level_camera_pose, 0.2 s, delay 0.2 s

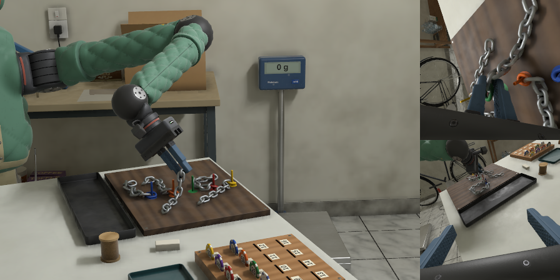R -593 430 1588, 92 39 -6, -9 7 -99, 110. L -76 553 1589, 60 76 -25, -70 65 29, 13. Camera 617, -1 29 96, 100 2 0
R352607647592539494491507401110 L481638647560576475430565529013

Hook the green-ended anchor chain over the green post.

R352608647 L483641650558576469433565535000
